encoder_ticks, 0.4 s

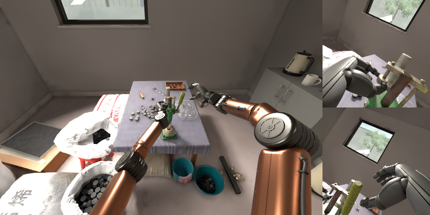R joints 19 48 13 71 -83 -31 62, 734 -187 463, 55 53 -64, 72 9 69, 50, tips 12 8 105, 18 71 105, 3 71 105, -10 72 102. L joints 0 110 108 29 -21 -32 -27, 821 -46 330, 77 -59 -23, -61 -79 0, 8, tips 13 -25 104, 13 -55 105, 5 -37 62, -8 -34 55. Torso joints 28. Camera 67 -2 880, 79 -2 -62, -2 -100 0
2266,2593,2198,2854,1103,1696,2756,50,12,8,105,18,71,105,3,71,105,-10,72,102,2045,3300,3274,2377,1808,1689,1742,8,13,-25,104,13,-55,105,5,-37,62,-8,-34,55,28

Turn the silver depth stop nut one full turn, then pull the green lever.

2267,2593,2197,2853,1102,1696,2757,51,12,8,105,18,71,105,3,71,105,-10,71,102,1999,3294,3271,2314,1757,1657,1816,0,16,-52,93,17,-30,94,5,-37,59,-8,-34,52,28
